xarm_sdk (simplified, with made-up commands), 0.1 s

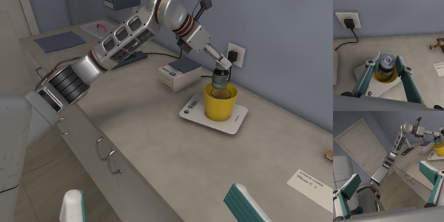R 327 -93 1323, 30 95 -7, 87 -31 -38, 144. L 851 277 1143, 69 -23 -69, -32 -95 0, 40. Camera 246 -199 1520, 49 62 -61, 78 -63 -1
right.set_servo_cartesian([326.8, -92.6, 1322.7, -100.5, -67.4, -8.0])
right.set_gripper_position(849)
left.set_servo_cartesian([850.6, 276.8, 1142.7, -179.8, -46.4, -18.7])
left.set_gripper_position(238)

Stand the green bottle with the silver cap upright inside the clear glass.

right.set_servo_cartesian([326.0, -92.2, 1323.1, -100.5, -67.4, -8.0])
left.set_servo_cartesian([856.4, 270.0, 1142.1, -180.3, -47.0, -18.7])
left.set_gripper_position(181)
